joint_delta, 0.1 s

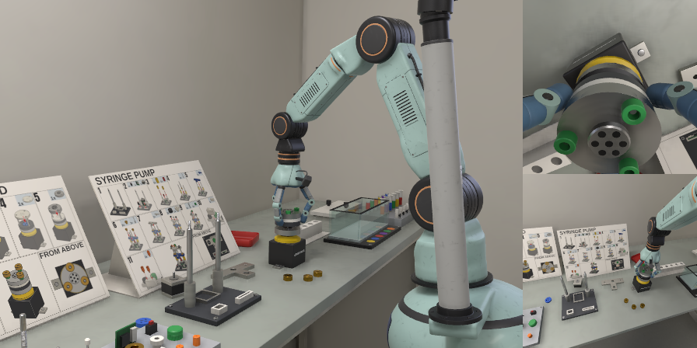R joints 13 12 112 2 48 -45, 411 -99 1027, 0 0 -100, 87 50 0, 64, tips 0 -41 146, 35 20 146, -35 20 146. Torso joints 290. Base. Camera -259 1156 1340, 51 -85 -13, -86 -52 1

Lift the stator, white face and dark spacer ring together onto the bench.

R501485490499525500485t500515496i481489494m518489494 B500500500
